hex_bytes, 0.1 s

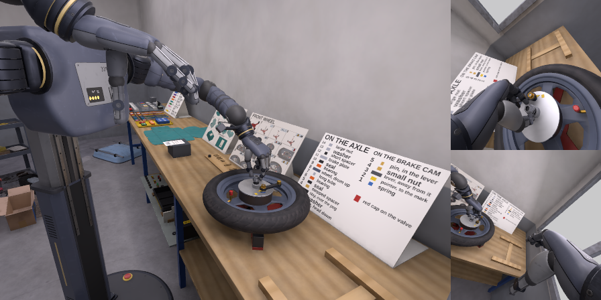R -108 64 382, 25 97 7, 93 -26 27, 96, tips 15 -11 124, 21 103 125, 4 105 126, -13 105 122, -28 103 103. L 113 362 761, 2 100 -3, -75 4 66, 12, tips 15 -28 124, 16 -66 125, 6 -44 74, -10 -40 66, -21 -39 60. Base. Camera 523, 1 34 94, 100 -2 0

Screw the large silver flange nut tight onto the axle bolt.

8008008008008008000008008008008008008008008008008008008008008008007FE7FB8008087DB56CE18800800800800800800800800800800800800800800800800800800
